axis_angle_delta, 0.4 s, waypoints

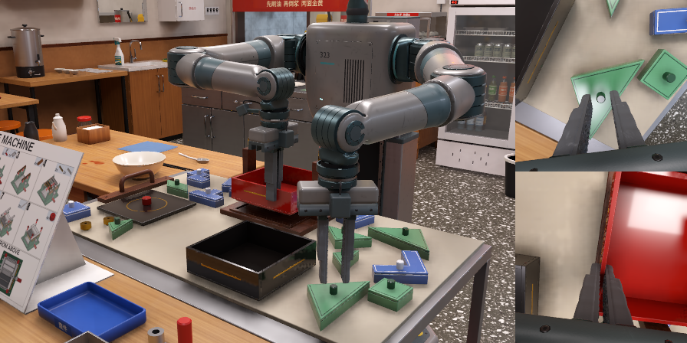R 563 82 93, 1 -1 -100, -100 0 -1, 6. L 781 383 70, 0 0 -100, -64 77 0, 27. Base. Camera 1533 827 517, -74 -61 -29, -63 78 -1

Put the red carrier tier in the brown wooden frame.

right position: 0.0 -0.1 -0.9; rotation: -0.06 1.00 0.02 0.8; gripper: 0.0
left position: 0.0 0.0 0.0
base: 0.0 0.0 0.0
